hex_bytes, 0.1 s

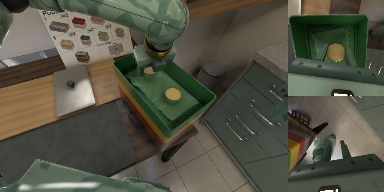R 378 322 162, 0 100 -1, 98 0 -22, 28. L 17 320 334, -13 94 31, 94 1 35, 50. Base. Head 12 55. Camera 1307, 0 82 57, 100 0 0

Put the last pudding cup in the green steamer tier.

800800800800800800BDA7F88008198008008009FC800800800800800
